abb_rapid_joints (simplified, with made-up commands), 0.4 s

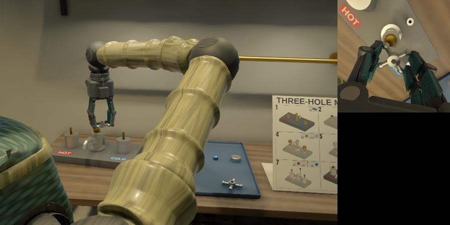R joints 113 6 75 77 115 84 23, 770 187 146, -1 0 -100, 70 -71 0, 50. Torso joints 492. Base. Camera -203 -393 536, 90 31 -30, 33 -94 2
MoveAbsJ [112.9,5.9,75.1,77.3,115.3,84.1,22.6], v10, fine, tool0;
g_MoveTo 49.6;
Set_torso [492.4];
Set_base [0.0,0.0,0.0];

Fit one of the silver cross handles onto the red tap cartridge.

MoveAbsJ [112.4,-1.9,77.1,72.0,115.6,84.8,18.1], v300, fine, tool0;
g_MoveTo 39.9;
